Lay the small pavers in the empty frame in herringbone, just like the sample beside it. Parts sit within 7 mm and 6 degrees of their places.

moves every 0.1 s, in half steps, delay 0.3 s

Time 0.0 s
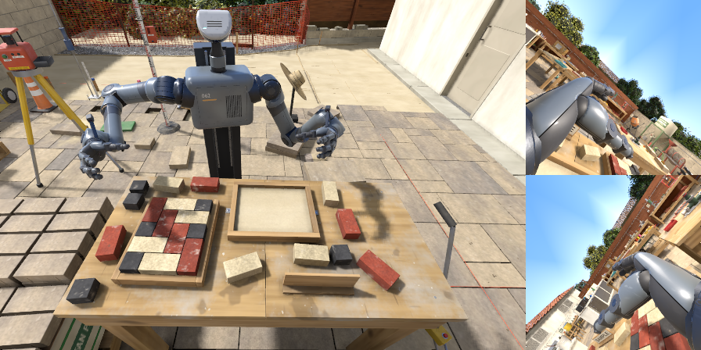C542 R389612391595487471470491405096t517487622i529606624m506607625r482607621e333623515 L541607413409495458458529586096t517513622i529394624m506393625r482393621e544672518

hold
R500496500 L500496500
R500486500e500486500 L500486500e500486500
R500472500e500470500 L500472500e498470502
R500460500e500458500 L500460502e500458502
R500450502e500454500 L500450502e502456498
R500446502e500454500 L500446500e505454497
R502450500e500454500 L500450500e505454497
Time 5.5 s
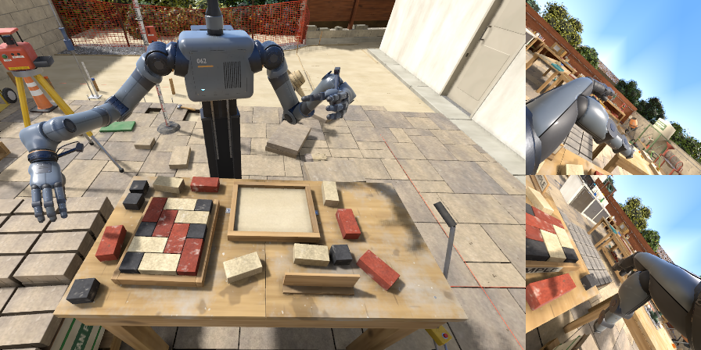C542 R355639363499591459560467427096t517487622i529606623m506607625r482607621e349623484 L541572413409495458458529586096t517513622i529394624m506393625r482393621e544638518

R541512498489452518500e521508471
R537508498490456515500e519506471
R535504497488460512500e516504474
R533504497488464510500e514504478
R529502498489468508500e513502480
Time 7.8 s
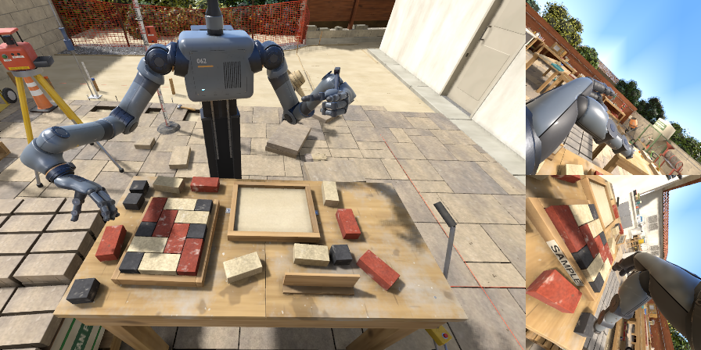C542 R377645361511581442599490506096t517487622i529606623m506607625r482607621e360627468 L541572413409495458458529586072t517513622i529395624m506455583r487458583e544638518

L505510493504498490500t500492502i499510502r500500499
L511522483507496481500t500488502i499508501
L517540468512494465500t500492501i499506500
L523554455516492452500t500496500
L529562448519492444500t500497500
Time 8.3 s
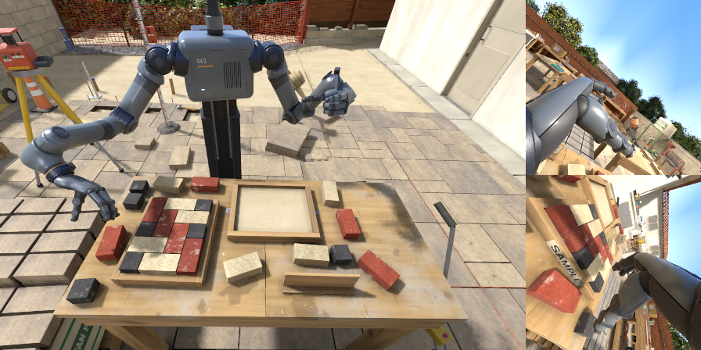C542 R377645361511581442599490506096t517487622i529606623m506607625r482607621e360627468 L542573412410498457459530586064t517510623i528402625m506456575r487460567e545637518

L529568446522490441500t500497500i500505500m500500499
L525568445520490440500t500488501i499513501m500500497r500500498
L523566445520490440500t500499500i500502500m500500499r500499500
L523568443520490440500i501495500m500500501r500500501
L523570443520490440500r500500501
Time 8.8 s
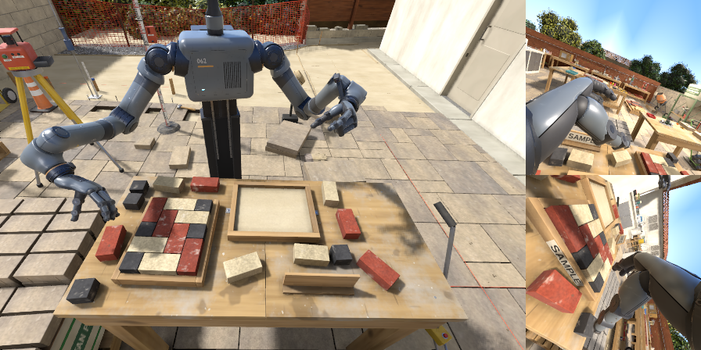C542 R377645360511581442599490506096t517487622i529606623m506607625r482607621e360627468 L548590400421542455467533589051t517500624i528409625m506456575r487460567e557629515

L523570443520490440500
L521570443520490440500
L519572442520490440500
L519574442520490440500
L519574442520490440500
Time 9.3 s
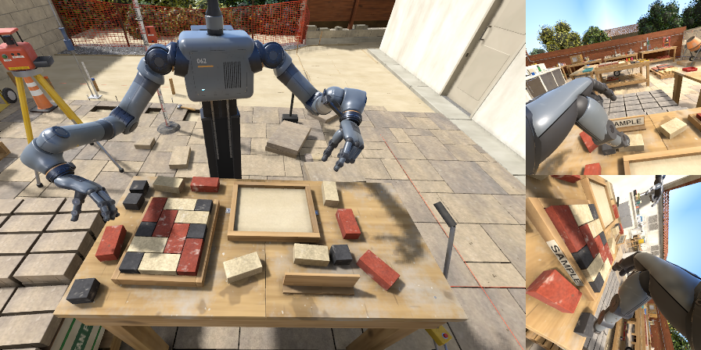C542 R377645361511581442599490505096t517487622i529606623m506607625r482607621e360627468 L556610385461584462478531592050t517498624i528409625m506456575r487460567e566618506

L517576442520490440500
L518578440518490440500
L516578440517490442500
L515576444517492444500
L514570450516492448500
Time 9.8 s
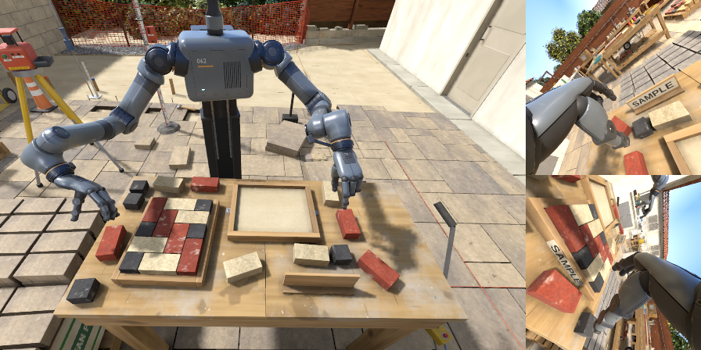C542 R377645361511581442599490505096t517487622i529606623m506607625r482607621e360627468 L564630370515597479485523596050t517499624i528409625m506456575r487460567e564613490

L511562455513494456500
L508550463510496465500
L504538474508496475500
L501524482505498483500
L498514489502500490500
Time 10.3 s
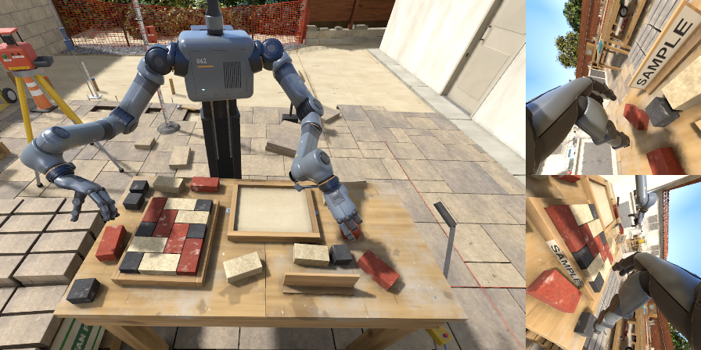C542 R377645360511581442599490505096t517487622i529606623m506607625r482607621e360627468 L571649357561579497487514598050t517499624i528409625m506456575r487460567e550611471

L499508496501500496500
hold
hold
hold
hold
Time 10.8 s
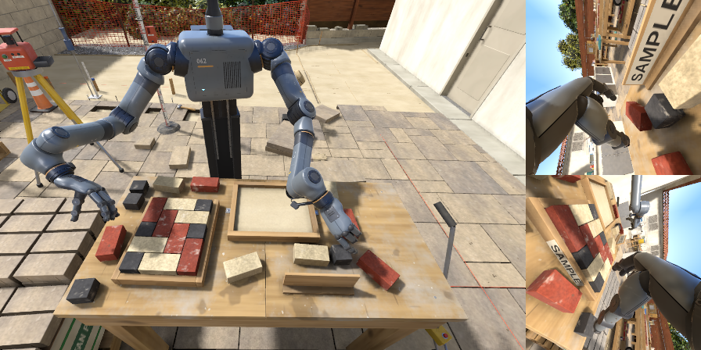C542 R377645360511581442599490505096t517487622i529606623m506607625r482607621e360627468 L573655353572569501487511599050t517499624i528409625m506456575r487460567e542610464

hold
Rm500492500r500498500
Rm500470495r502475501
Ri500499500m500447475r505446485
Rm500449455r504442459
Rm500470458r502462447
Rr500487466
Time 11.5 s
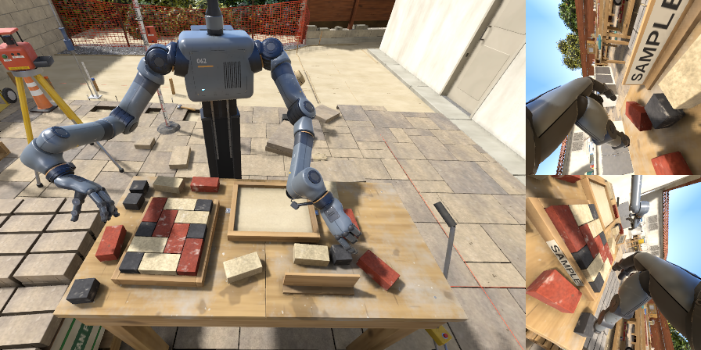C542 R377645360511581442599490506092t517487622i529606624m506585622r484590622e360627468 L573655353572569501487511598050t517499624i528409625m506456575r487460567e542610464

hold
Rm500500498r500500495
R500502500t500503501i499492502m500500499 L500504500t500499500i500503500
R500508502498500500500t500508502i499490502 L498524500t500497500i500504500
R500516502496500499500t500512502i499492501 L496548499i500504500
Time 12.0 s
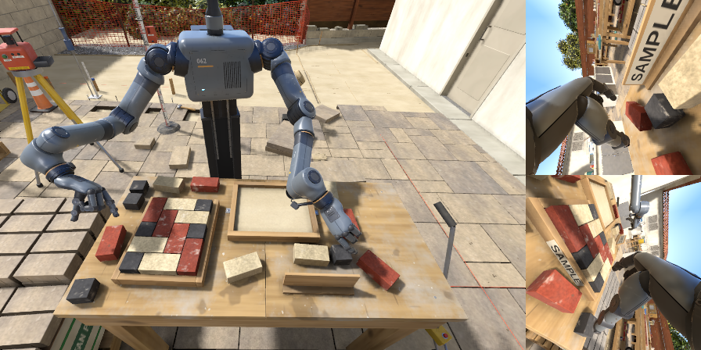C542 R377645361511581442599490506071t517487622i529605624m506544576r487540571e360627468 L573655353572569501487511598050t517499624i528409625m506456575r487460567e542610464

R498528502494500499500t500508501i500495500 L496570499502500502500t500497500i500504500
R498538502492500499500t500504500i500497500 L496578499t500497500i500504500
R498546502490500498500t500503500i500497500 L498572500i500504500
R498546502488500498500i500496500r500500499 L498560502t500498500i500505500
R500542502490500498500t500515501i499484500m500500497r500500497 L498538502t500498500i500505500e447492479
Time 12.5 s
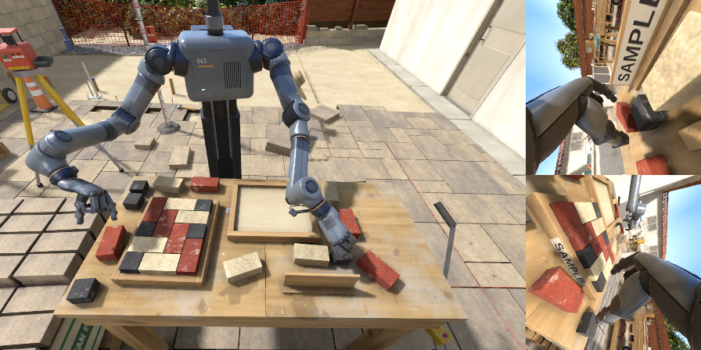C542 R376650361512579439599490506054t517498624i528594625m506544575r487540567e361628470 L572666353571570502487511599044t517495624i527414625m506456575r487460567e537611463

R497538504492500499500t500502500i500497500m500500499r500500499 L500516502i500505500e469494489
R499530504492500499500t500498499i501504499m500500501r500500501 L508502501t500498500i500499500e488498496
R500520502i501509500
R500510500m500500501 Lt499498500i500498500
R500504500498500500500 Lt499498500
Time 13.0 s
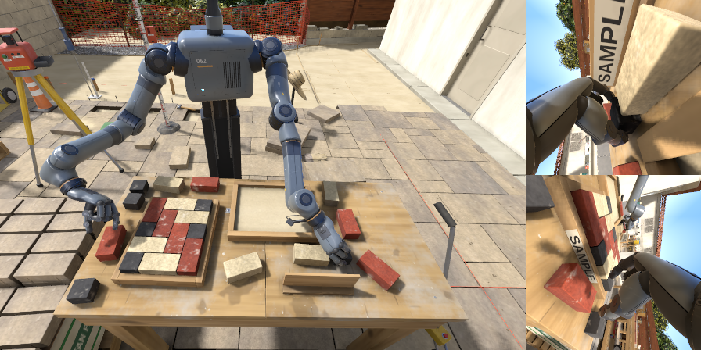C542 R376661361513573433599489507042t517506625i527585625m506544573r487540565e364632474 L571677352571570502487511599038t517493624i527419625m506456575r487460567e522610457

L498500500t500498500
Lt500497500
hold
Lt500502500
Lt500493499i499510499m500500499r500500499
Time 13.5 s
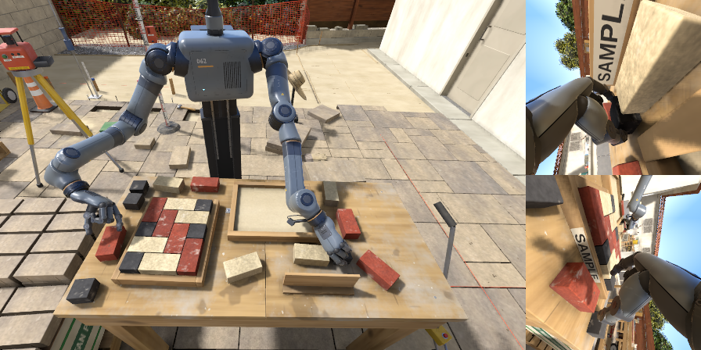C542 R376663361513571431599489507050t517501623i528592625m506544575r487540567e365633475 L572677353571570502487511599037t517490624i527417625m506456575r487460567e522610457

Lt501480497i498522496m500500497r500500497
L498498502t502467493i497532491e525502508
L498480500t503466493i497532491m500500497r500500497e552504516
L502454500t505464491i497535489m500500497r500500497e569502523
L499436504t506464491m500500497r500500497e570502529
L478436523t507464491m500500497r500500497e570514544
R500500502 L457444542500502500500m500500497r500500497
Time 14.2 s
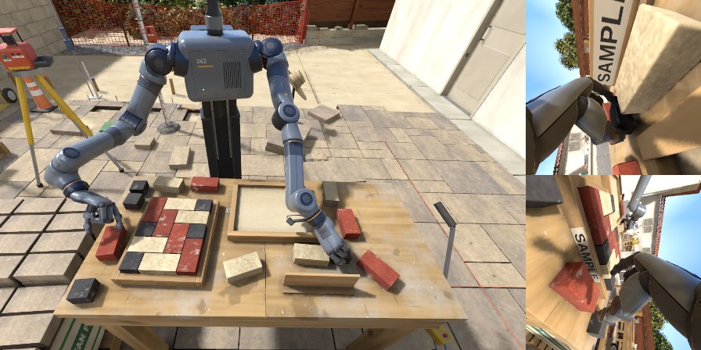C542 R376663361513571431599489507050t517501623i528592625m506544575r487540567e365633475 L571676353571570502487510599032t514487623i526422625m506456572r487460564e527611459

L438464557500504500500
L429484568500504500500m500500497r500499498
L426498569500504500500
L429500564
L439504555502502500500t507464491m500499498r500499499
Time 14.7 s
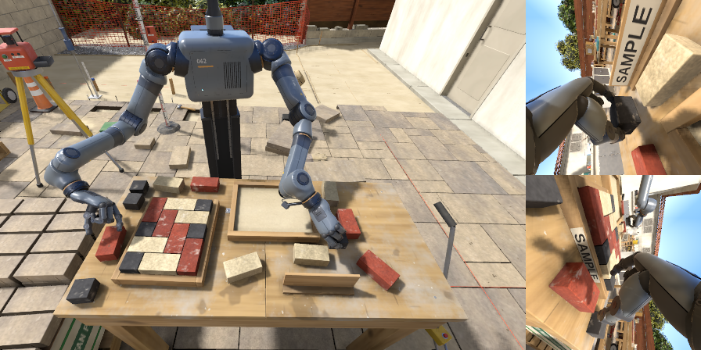C542 R376663361513571431599489507050t517501623i528592625m506544575r487540567e365633475 L564662360571570500488511599032t514487623i526422625m506456567r487460559e545615471

L448504546e506514523
L460504534
L472506524500500500500
L484506514
L493504507
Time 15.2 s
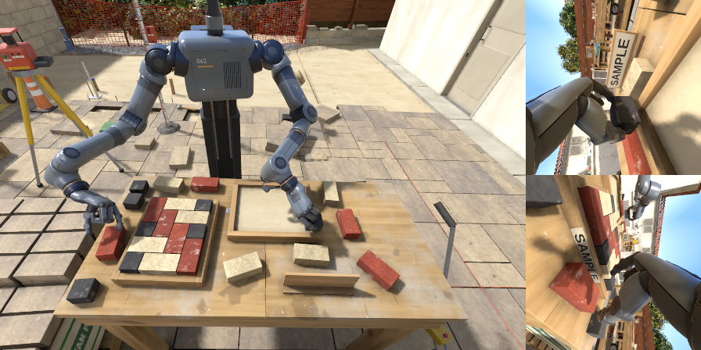C542 R376663361513571431599489507050t517501623i528592625m506544575r487540567e365633475 L547662376571570499491511599032t515487624i526422625m506455564r487458557e549622482

L496500501
hold
hold
Lt508464491r500499499
L500500500
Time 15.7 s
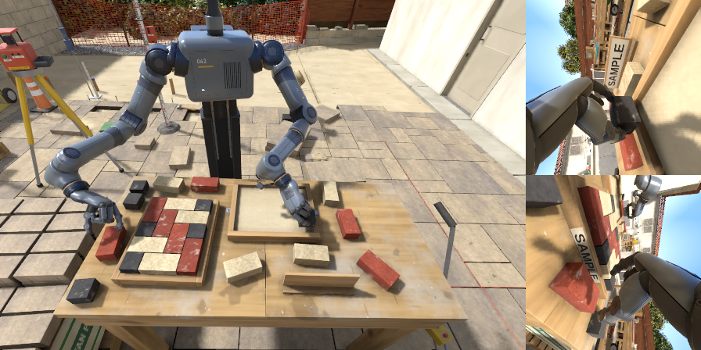C542 R376663361513571431599489507050t517501623i528592625m506544575r487540567e365633475 L544663380571570499491511599032t515487624i526422625m506455564r487458557e549624484

L500508498498500500500
L498520498496500501500
L498528498
L500530500
L503526496
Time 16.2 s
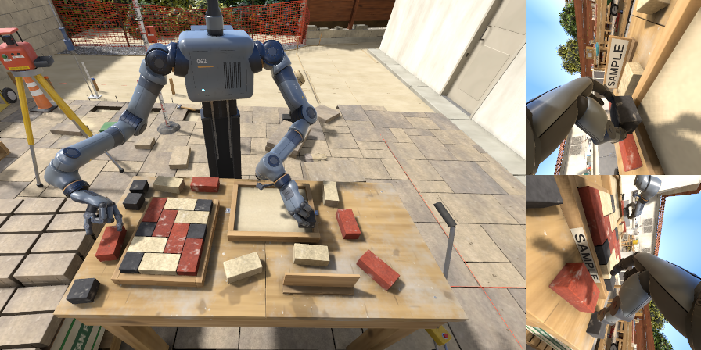C542 R376663361513571431599489507050t517501623i528592625m506544575r487540567e365633475 L543664379571570498491512599033t517487624i526422625m506455564r486457556e549624484

L505522495
L505512495
L503506496
L500502498
hold
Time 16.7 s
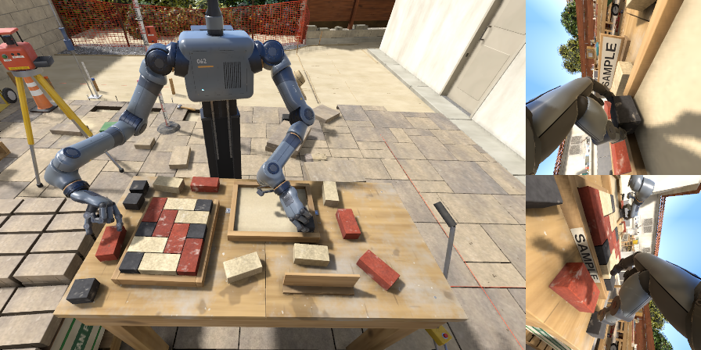C542 R376663361513571431599489507050t517501623i528592625m506544575r487540567e365633475 L544671379571571498491513599033t516487624i526422625m506455564r486457556e547625484

hold
L500500500500500500500
hold
hold
hold
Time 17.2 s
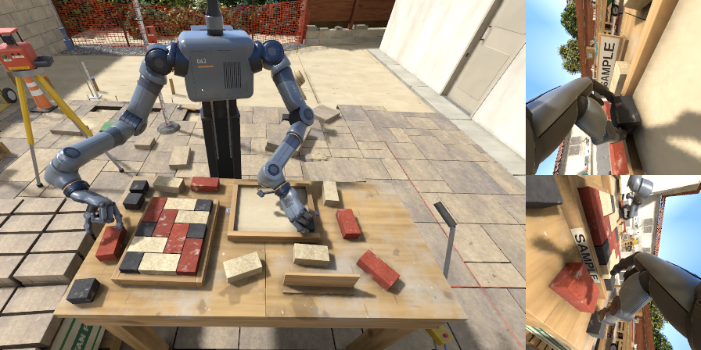C542 R376663361513571431599489507050t517501623i528592625m506544575r487540567e365633475 L544672379571571497491513599033t515488624i526422625m506455564r486457556e547625484

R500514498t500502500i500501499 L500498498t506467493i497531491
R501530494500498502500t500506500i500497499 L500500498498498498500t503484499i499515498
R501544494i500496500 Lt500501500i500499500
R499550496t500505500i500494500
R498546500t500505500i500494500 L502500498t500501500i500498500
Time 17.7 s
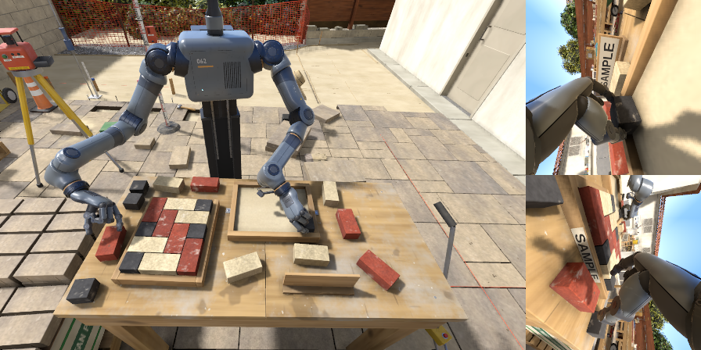C542 R376664361513571431599489507050t517502623i528592625m506544575r487540567e365633475 L544672379571571497491512599033t516488624i526422625m506455564r486457556e547625484

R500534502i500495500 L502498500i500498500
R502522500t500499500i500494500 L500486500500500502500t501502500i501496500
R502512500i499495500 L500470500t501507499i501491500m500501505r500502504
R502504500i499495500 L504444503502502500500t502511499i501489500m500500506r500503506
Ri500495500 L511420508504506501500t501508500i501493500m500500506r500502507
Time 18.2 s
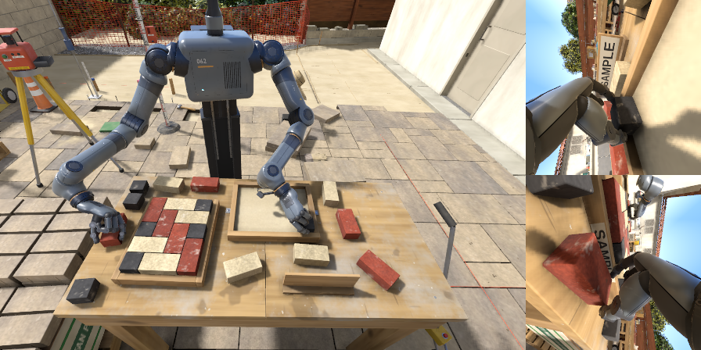C542 R375676360513571431599490508038t517509623i527584625m506544575r487540567e367634473 L544672378571570497491513599038t515492624i527420625m506455564r486457556e546625483

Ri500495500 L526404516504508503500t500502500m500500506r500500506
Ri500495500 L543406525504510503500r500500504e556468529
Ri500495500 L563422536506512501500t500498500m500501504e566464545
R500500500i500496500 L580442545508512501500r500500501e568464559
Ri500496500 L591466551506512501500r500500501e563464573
